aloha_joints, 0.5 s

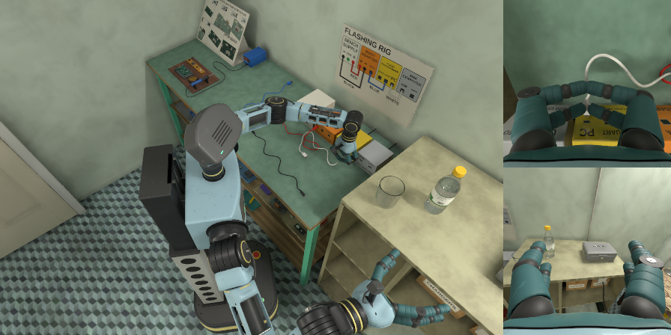R joints 20 56 44 121 -98 75 -100, 456 -411 471, 96 28 -7, 29 -94 18, 112, tips 19 -66 131, 19 66 131, -19 66 131, -19 -66 131. L joints 71 37 -69 69 75 -95 -30, 564 247 40, -6 -3 -100, -51 86 1, 0, tips 19 5 107, 19 -5 108, -19 -9 110, -19 9 110. Torso joints 655. Base. Camera 153 -582 1157, 1 61 -80, 99 -12 -7
[1.233, 0.638, -1.205, 1.205, 1.312, -1.652, -0.528, 0.00, 0.019, 0.005, 0.107, 0.019, -0.005, 0.108, -0.019, -0.009, 0.110, -0.019, 0.009, 0.110, 0.344, 0.977, 0.774, 2.112, -1.714, 1.309, -1.750, 1.00, 0.019, -0.066, 0.131, 0.019, 0.066, 0.131, -0.019, 0.066, 0.131, -0.019, -0.066, 0.131, 0.655, 0.000, 0.000, 0.000]

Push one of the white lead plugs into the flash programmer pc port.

[1.251, 0.602, -1.201, 1.100, 1.309, -1.644, -0.587, 0.00, 0.019, -0.003, 0.101, 0.019, 0.008, 0.097, -0.019, 0.007, 0.095, -0.019, -0.007, 0.096, 0.344, 0.978, 0.771, 2.111, -1.715, 1.307, -1.749, 1.00, 0.019, -0.066, 0.131, 0.019, 0.066, 0.131, -0.019, 0.066, 0.131, -0.019, -0.066, 0.131, 0.655, 0.000, 0.000, 0.000]
